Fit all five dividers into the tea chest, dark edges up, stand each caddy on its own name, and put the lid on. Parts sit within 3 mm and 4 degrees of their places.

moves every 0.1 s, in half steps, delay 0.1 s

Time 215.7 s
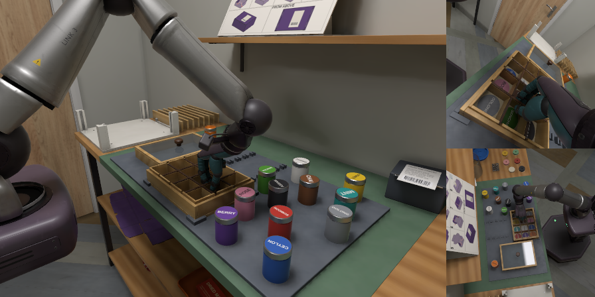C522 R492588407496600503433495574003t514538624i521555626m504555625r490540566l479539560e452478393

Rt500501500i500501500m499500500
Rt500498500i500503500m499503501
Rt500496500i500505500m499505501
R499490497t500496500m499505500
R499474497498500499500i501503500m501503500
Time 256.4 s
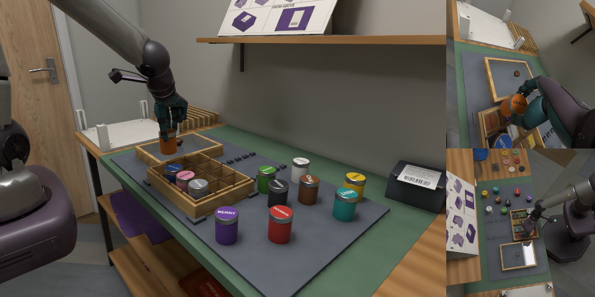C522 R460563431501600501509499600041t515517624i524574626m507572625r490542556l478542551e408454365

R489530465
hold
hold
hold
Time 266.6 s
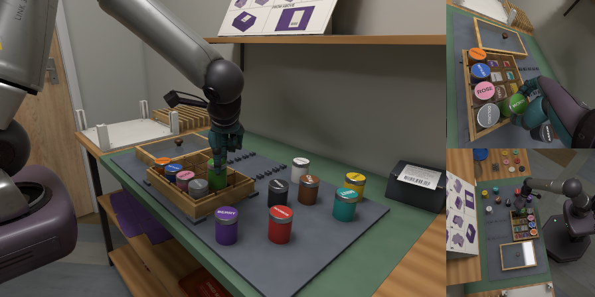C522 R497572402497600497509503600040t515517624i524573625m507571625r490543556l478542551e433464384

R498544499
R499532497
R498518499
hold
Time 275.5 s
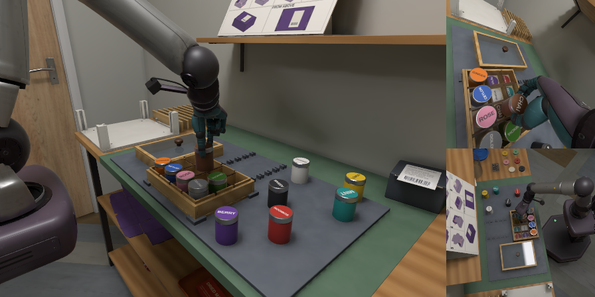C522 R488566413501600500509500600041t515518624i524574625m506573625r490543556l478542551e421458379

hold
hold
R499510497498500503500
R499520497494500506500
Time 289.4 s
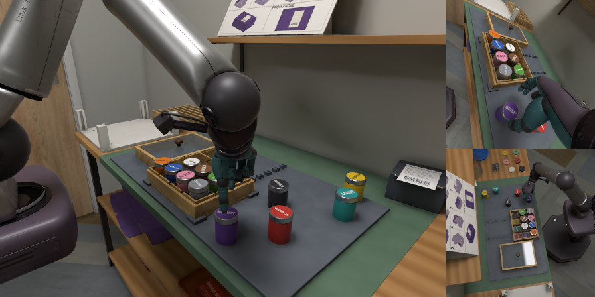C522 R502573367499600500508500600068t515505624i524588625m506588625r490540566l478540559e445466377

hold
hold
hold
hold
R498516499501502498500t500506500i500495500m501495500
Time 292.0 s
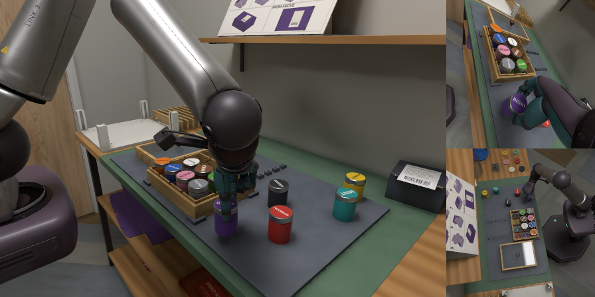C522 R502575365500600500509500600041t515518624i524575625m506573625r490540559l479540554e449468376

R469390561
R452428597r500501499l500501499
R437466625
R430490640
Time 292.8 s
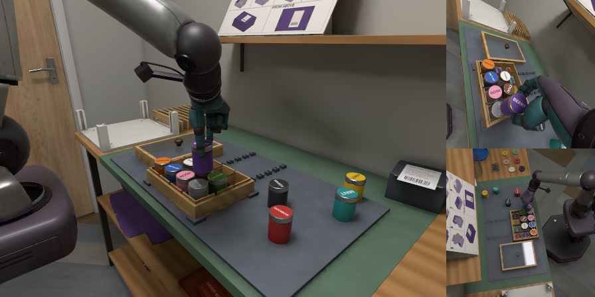C522 R488556396500600500509500600041t515518624i524575625m506573625r490542556l478542551e417455367

R428498648
R429500646
R435516629
R449542602
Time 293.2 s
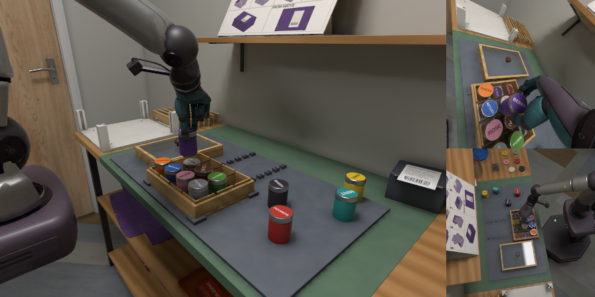C522 R476556420500600499509501600041t515518624i524575625m506573625r490542556l478542551e411454365

R465560568
R482562533e511516563
R493548512
hold
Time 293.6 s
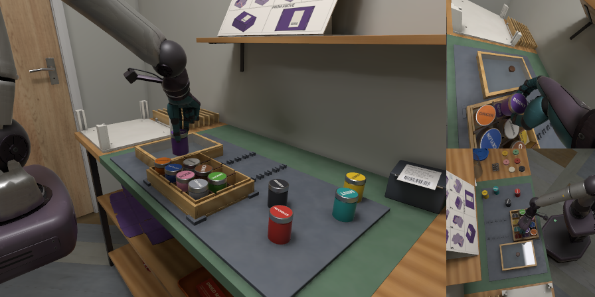C522 R470564434500600499509501600041t515518624i524575625m506573625r490542556l478542551e412456373

hold
R499502497
hold
hold
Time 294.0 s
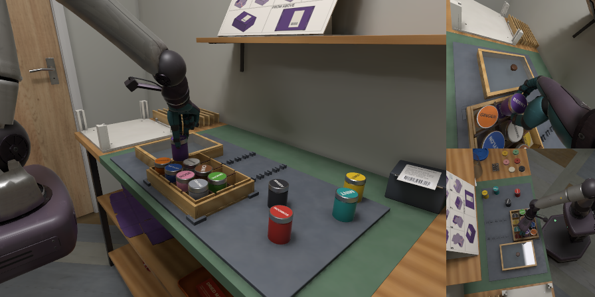C522 R469567434500600500509500600041t515518624i524575625m506573625r490542556l478542551e412457377

hold
hold
R500498496
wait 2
R502508497496500502500
R504520498493498503500
R504538498
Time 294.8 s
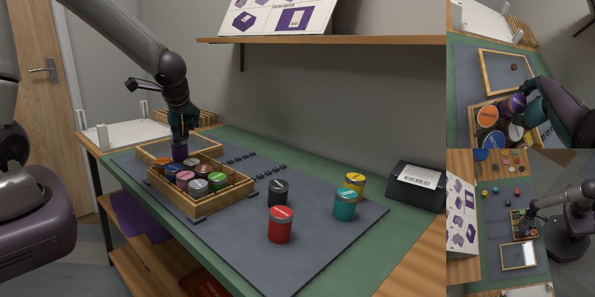C522 R469568434500600499509501600041t515518624i524575625m506573625r490542556l478542551e412457377

R504550498496500502500
R502554497
R500552496
R499542497
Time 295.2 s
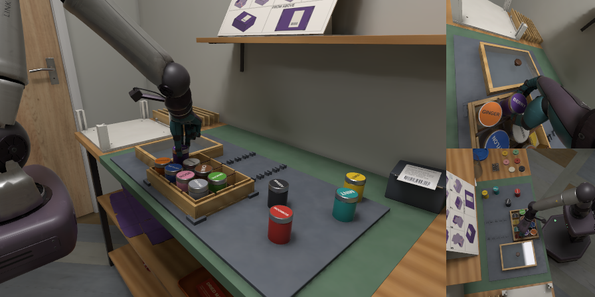C522 R470576434498600497509504600041t515518624i524575625m506573625r490542556l478542551e415459384

R499530497
R499518497
R499508497
hold
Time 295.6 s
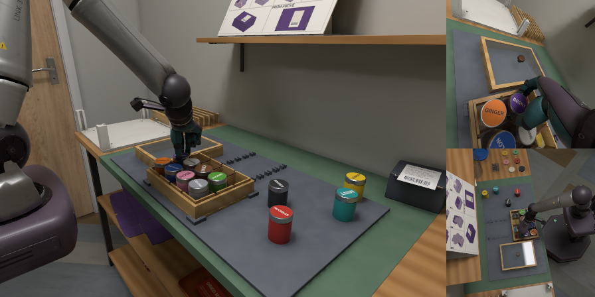C522 R470581434498600497509503600041t515518624i524575625m506573625r490542556l478542551e418462388

hold
Rt502511498i499494499m500495499
Rt501504500i500498500m500498500
Rt500499500i500501500m500501500
Rt500497500i500503500m500503500
Rt500495500i500505500m500505500
Rt500486500i500514500m500516500r500500503l500499502
Rt500490500i499516500m500513500r500499504l501497503
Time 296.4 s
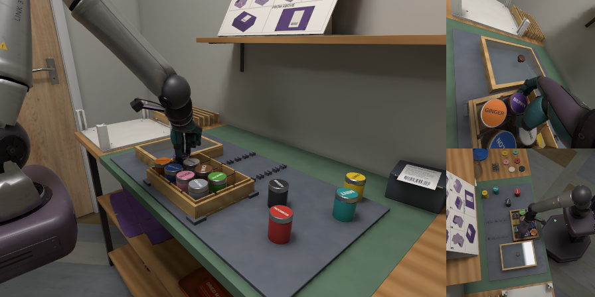C522 R470581434498600497509503600047t515515624i524577625m507576625r490542556l478542551e418462388

Ri499515499r500500505l500499504
Ri499504499r500500504l500499502
Ri500497500r500500504l500500502
Ri500495501r500500502l501500502
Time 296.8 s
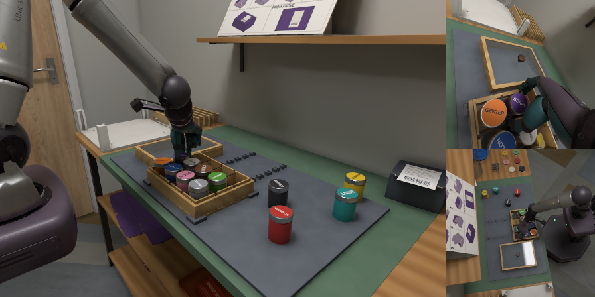C522 R470581434498600497509503600071t515505624i523594625m507589625r490542561l478540555e418462388

Rr500500502
R499494497i500498500l501500502
R499476497
R504454493r500499501l500500502
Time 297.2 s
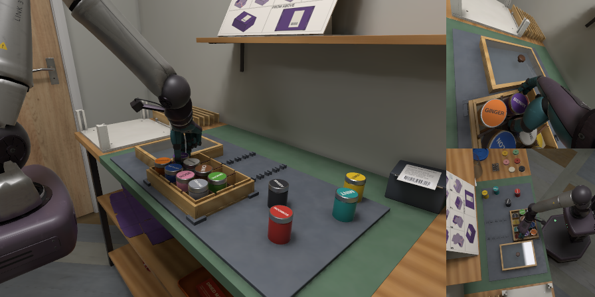C522 R470581434498600497509503600069t515505624i523589626m507589625r490542564l479540557e418462388

R528434482
R557428465r500499501l500500501
R595444441
R621468422503500499500
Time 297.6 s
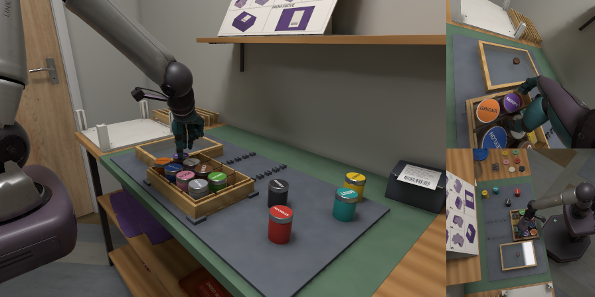C522 R473573432499600497509503600069t515505624i523588625m507589625r490541565l478539559e416459383

R639488412
R647496407
R647498407
R647500407503500499500
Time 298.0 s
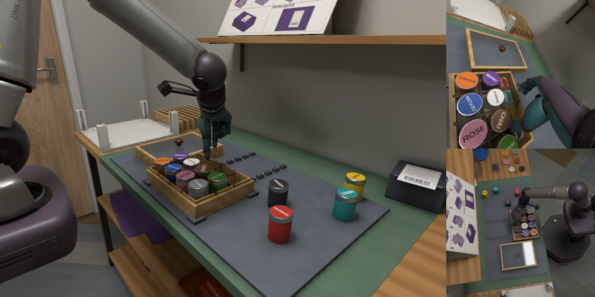C522 R494569420499600498509502600069t515505624i523588625m507589625r490541566l478539559e427463386

R647500407
R644502408504500498500
R635508414
R616518426
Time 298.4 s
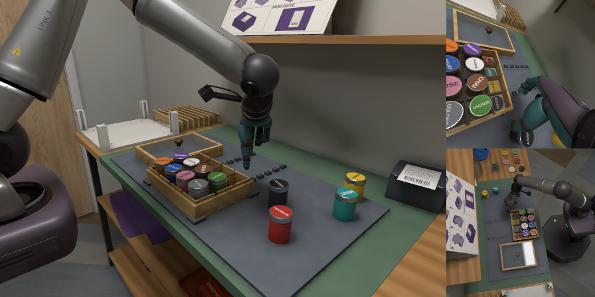C522 R517569406499600499509501600069t515505624i523588625m507589625r490541566l478539559e445471389

R582530447
R546538467
R518530485
R506518494
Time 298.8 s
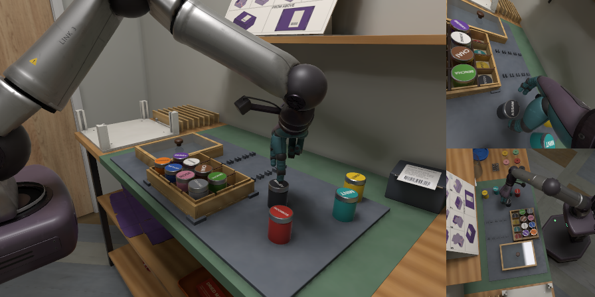C522 R533573396499600500508500600069t515505624i523588625m507589625r490541566l478539559e459480387

hold
hold
hold
hold
hold
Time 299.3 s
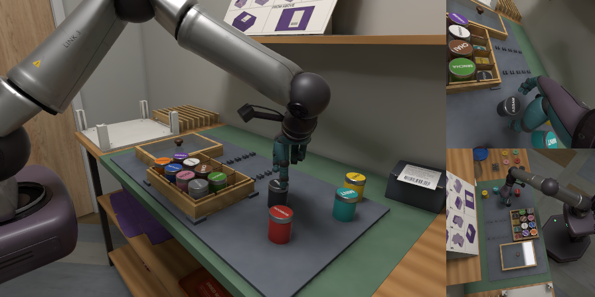C522 R534575395500600500509500600069t515505624i523588625m507589625r490541566l478539559e461481387

hold
R497498501
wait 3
R497514501t500505500i500495500m500495500
R496530502
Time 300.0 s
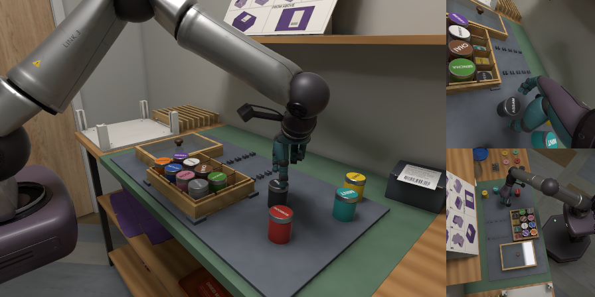C522 R534575395500600500509500600068t515505624i523588625m507589625r490541566l478539559e461481387

R496542502t500505500i500495500m500495500
R497540501t500505500i500495500m500495500
R498528499t500505500i500495500m500495500
Rt500504500i500495500m500495500
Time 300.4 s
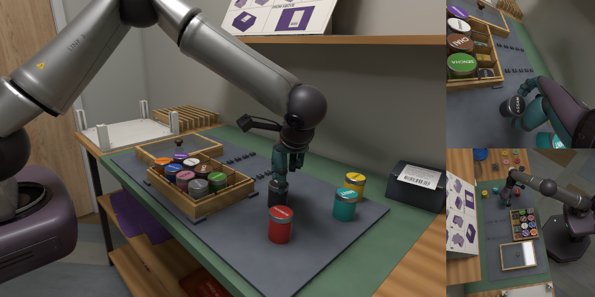C522 R533581396500600500509500600055t515512624i523581625m506582625r490541566l478539559e462483387

Rt500504500i500495500m500495500
Rt500504500i500495500m500495500
Rt500504500i500495500m500495500
Rt500499500i500498500m500495500
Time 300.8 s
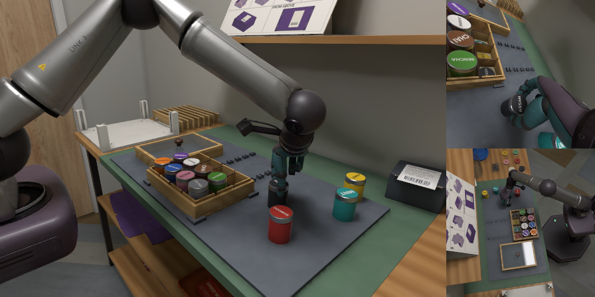C522 R533582396500600500509500600045t515515624i523575625m506575625r490541566l478539559e463484388

Ri500501500m500495500
Rt500504500i500498500m500499500
Rt501512499i500495499m500498499r500500498l501500498
Rt501517498i500493499m500496498r500500497
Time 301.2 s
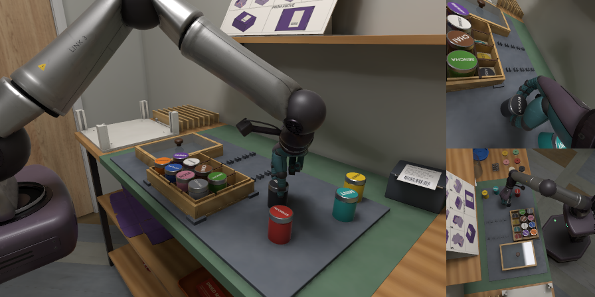C522 R533582396500600500509500600044t515515625i523574626m506573626r490541566l478539559e463484388

Ri499493499m500494498l501500497
Rt501516498i499491499m500492498r500500497
R498488499r500500497l501500498
R497468501t501515497l500500498
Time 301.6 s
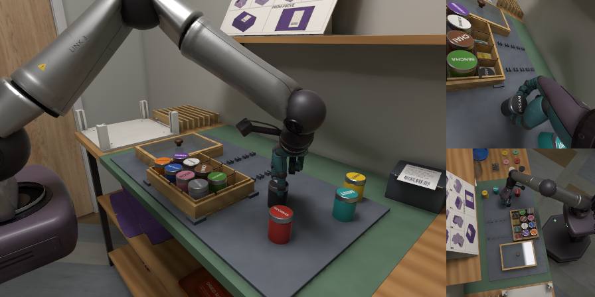C522 R533582396500600500509500600041t515517625i524574626m507573625r490540562l479539556e463484388

R490440505r500500497l500500498
R475410513
R447402529r500501497l500501498
R412416547
